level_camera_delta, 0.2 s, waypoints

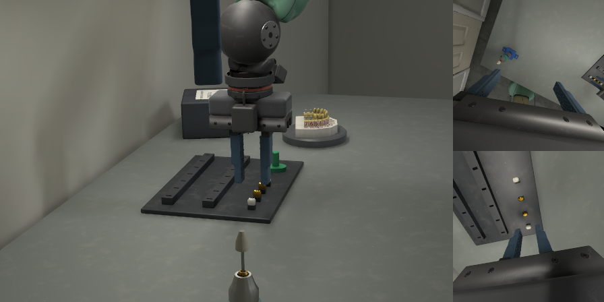R 25 376 1038, 0 100 0, 96 0 -28, 28. L -19 119 626, 0 100 0, -1 0 100, 110. Base. Camera 437, -1 31 95, 100 4 0

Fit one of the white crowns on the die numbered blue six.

R499501501 L500500500
